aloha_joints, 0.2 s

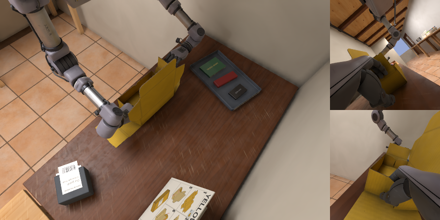R joints -4 0 87 51 -100 -82, 263 -122 820, -34 22 -92, 4 97 22, 0, tips 16 43 124, 21 56 126, 5 56 126, -12 55 120, -29 51 110. L joints -15 27 81 111 -87 -114, 234 211 863, 5 -70 -71, -5 71 -71, 55, tips 15 -12 125, 24 -82 125, 5 -82 125, -14 -82 122, -35 -82 109. Torso joints 693. Base. Camera 730 -385 1769, -31 38 -87, 72 69 5
[-0.268, 0.475, 1.408, 1.941, -1.520, -1.984, 0.57, 0.015, -0.012, 0.125, 0.024, -0.082, 0.125, 0.005, -0.082, 0.125, -0.014, -0.082, 0.122, -0.035, -0.082, 0.109, -0.077, 0.007, 1.512, 0.890, -1.737, -1.437, 0.00, 0.016, 0.043, 0.124, 0.021, 0.056, 0.126, 0.005, 0.056, 0.126, -0.012, 0.055, 0.120, -0.029, 0.051, 0.110, 0.693, 0.000, 0.000, 0.000]

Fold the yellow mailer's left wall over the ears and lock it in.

[-0.307, 0.419, 1.531, 1.880, -1.470, -1.906, 0.57, 0.015, -0.012, 0.125, 0.024, -0.081, 0.125, 0.005, -0.081, 0.125, -0.014, -0.082, 0.122, -0.035, -0.083, 0.109, -0.071, 0.010, 1.474, 0.894, -1.727, -1.437, 0.00, 0.016, 0.052, 0.120, 0.020, 0.048, 0.123, 0.005, 0.051, 0.124, -0.012, 0.056, 0.121, -0.029, 0.050, 0.110, 0.692, 0.000, 0.000, 0.000]
